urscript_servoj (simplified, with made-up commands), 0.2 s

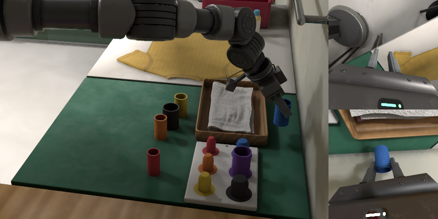R joints 89 31 -115 47 -46 -8 135, 777 -462 87, 51 -23 -83, 40 92 0, 39. L joints 114 32 -116 118 -70 13 93, 470 230 182, 0 0 -100, 98 17 0, 27. Torso joints 686. Camera 28 -1213 716, 39 75 -53, 88 -47 -1
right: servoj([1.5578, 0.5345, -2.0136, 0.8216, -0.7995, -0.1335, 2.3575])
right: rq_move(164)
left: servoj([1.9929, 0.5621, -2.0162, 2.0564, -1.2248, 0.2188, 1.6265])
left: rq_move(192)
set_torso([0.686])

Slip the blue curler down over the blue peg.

right: servoj([1.6471, 0.7240, -2.0147, 1.1216, -0.7810, -0.1566, 2.2532])
right: rq_move(178)
left: servoj([1.9951, 0.5612, -2.0145, 2.0570, -1.2264, 0.2209, 1.6282])
